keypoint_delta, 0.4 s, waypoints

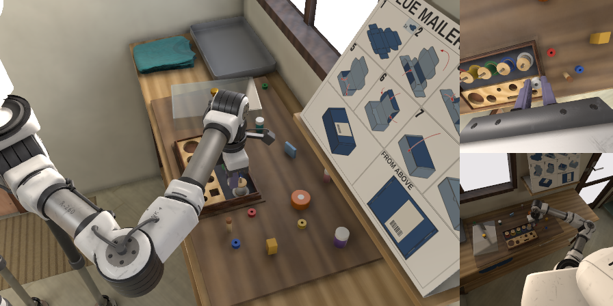R -17 768 671, -1 100 0, 30 1 -95, 19. Base. Camera 877, -2 71 70, 100 3 0

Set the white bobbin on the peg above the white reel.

R519506533503500497501500506 B500500500
